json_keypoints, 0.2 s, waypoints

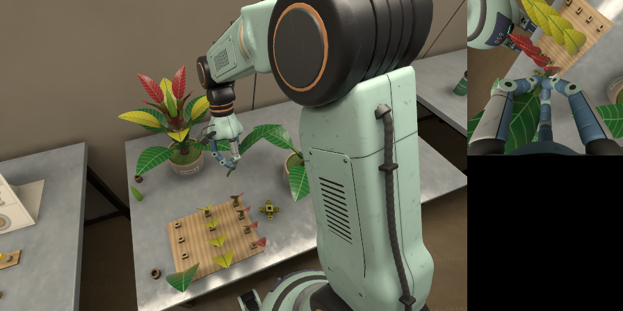R 380 71 302, -43 3 -90, 89 16 -42, 3, tips 0 -14 146, 2 1 143, -10 7 146. Base. Head -20 53. Camera 41 184 811, 57 -21 -80, -34 -94 0
{"arm": {"points": [432.3, 67.3, 410.0, 370.1, 69.0, 306.7, 390.2, 72.6, 297.1], "thumb": [0.0, -13.5, 145.6], "index": [2.0, 0.9, 143.5], "middle": [-10.0, 7.0, 145.5]}, "base": [0.0, 0.0, 0.000], "head": [-0.352, 0.921]}

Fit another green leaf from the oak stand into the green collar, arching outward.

{"arm": {"points": [444.8, 2.6, 400.3, 387.4, 5.4, 294.4, 404.7, 12.5, 287.1], "thumb": [0.0, -5.1, 142.0], "index": [-4.2, -1.8, 139.9], "middle": [-0.5, -0.7, 139.1]}, "base": [-0.2, 0.3, 0.000]}
